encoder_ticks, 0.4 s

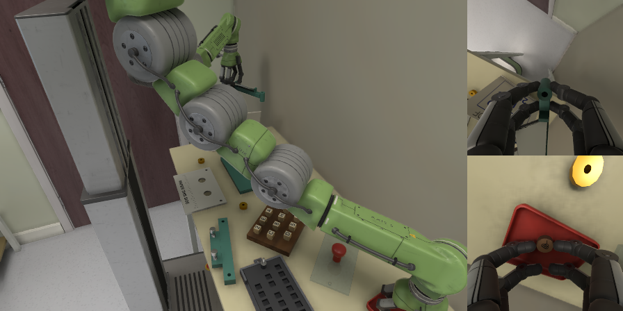R joints 42 41 3 35 163 93 -27, 523 -527 812, 13 13 -98, -71 71 0, 24, tips 18 -20 131, 18 19 131, -18 12 127, -18 -12 127. L joints 45 -18 84 45 122 145 -68, 377 489 1009, 0 0 -100, 83 56 0, 11, tips 19 13 145, 18 -14 145, -18 -14 145, -18 13 146. Torso joints 792. Base. Camera 86 -784 1514, 18 81 -57, 97 -24 -4
2523,2516,2080,2442,3907,3109,1740,24,18,-20,131,18,19,131,-18,12,127,-18,-12,127,2556,1845,3009,2555,3441,3694,1271,11,19,13,145,18,-14,145,-18,-14,145,-18,13,146,792,0,0,2048

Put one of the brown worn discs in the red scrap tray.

2523,2482,2117,2480,3882,3162,1725,34,18,-26,131,18,25,131,-18,24,130,-18,-24,130,2559,1846,3012,2551,3443,3698,1267,0,18,-15,130,19,28,117,-17,32,107,-17,-33,110,792,0,0,2048
